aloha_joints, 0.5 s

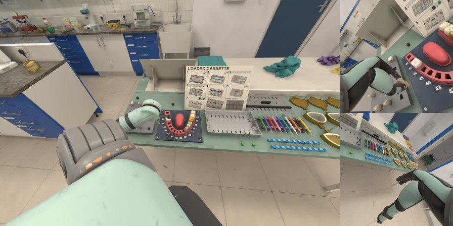R joints 36 -12 18 130 59 -164 57, 439 -224 1041, 0 0 -100, 100 0 0, 81, tips 13 -10 103, 18 89 104, 3 90 105. L joints -22 43 14 136 51 -115 106, 276 464 908, 1 1 -100, -54 -84 -1, 6, tips 13 -24 104, 13 -50 106, 5 -37 54. Torso joints 301. Base. Head 52 45. Camera 77 66 1429, 39 55 -74, 78 -62 -5
[-0.377, 0.756, 0.240, 2.373, 0.897, -2.013, 1.854, 0.08, 0.013, -0.024, 0.104, 0.013, -0.050, 0.106, 0.005, -0.037, 0.054, 0.621, -0.215, 0.315, 2.277, 1.030, -2.865, 0.989, 1.00, 0.013, -0.010, 0.103, 0.018, 0.089, 0.104, 0.003, 0.090, 0.105, 0.301, 0.000, 0.000, 0.000, 0.899, 0.784]

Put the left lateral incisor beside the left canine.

[0.051, 0.389, 0.016, 2.253, 0.868, -2.663, 2.247, 0.00, 0.014, -0.039, 0.100, 0.015, -0.036, 0.100, 0.005, -0.038, 0.053, 0.621, -0.217, 0.316, 2.279, 1.030, -2.867, 0.989, 1.00, 0.013, -0.010, 0.103, 0.018, 0.089, 0.104, 0.003, 0.090, 0.105, 0.301, 0.000, 0.000, 0.000, 0.898, 0.784]
